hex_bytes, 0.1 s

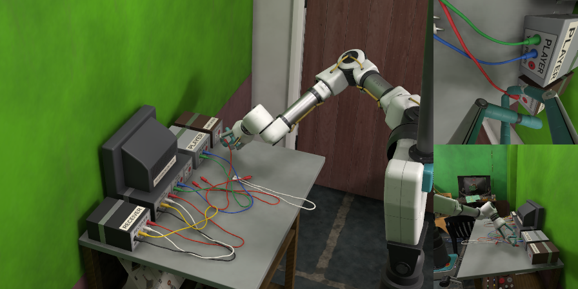R 32 1397 2054, -32 76 57, -37 -66 66, 34, tips 0 53 154, 8 5 200, -8 3 200. Base. Camera 1454, -1 56 83, 100 1 0

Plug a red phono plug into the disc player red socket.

8237F680481A88975BE37800800800800800800800800800800800800
